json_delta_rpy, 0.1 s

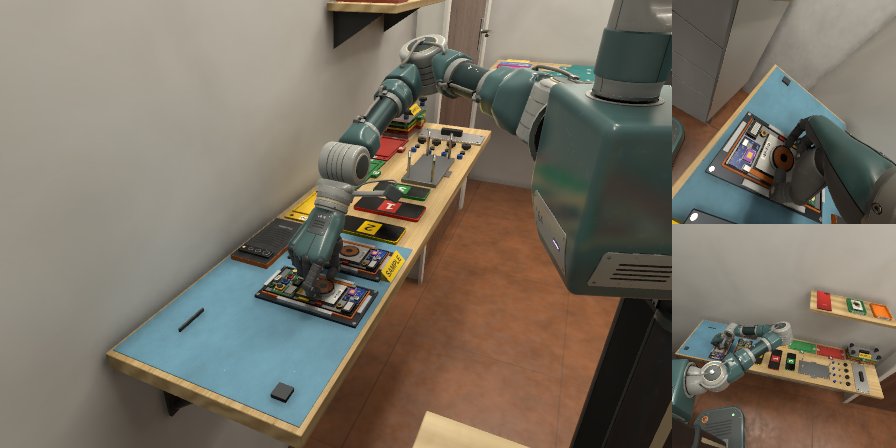R 419 -97 822, 1 -1 -100, 39 92 0, 21, tips 17 22 107, 17 71 108, 6 45 63, -10 42 56, -22 42 51. Base. Camera 329 586 1325, 8 -87 -48, -100 -10 0

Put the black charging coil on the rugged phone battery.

{"arm": {"position": {"x": 0.3, "y": 0.3, "z": -1.1}, "grip": 0.06}}
